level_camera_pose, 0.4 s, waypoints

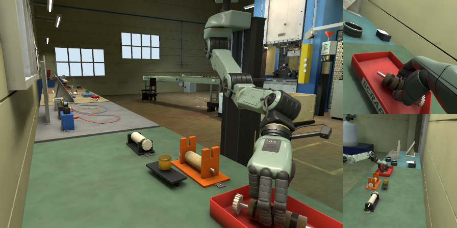R 218 295 416, -3 98 -19, -59 -17 -79, 33, tips 20 30 148, 31 82 149, 8 82 149, -14 52 68. Base. Camera 330, 0 19 98, 100 0 0
R555574354497598481441483421033t500500500i500500500m500500500r500500500 B500500500

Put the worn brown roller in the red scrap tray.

R555576354497598481441483421018t505541484i498478493m499479491
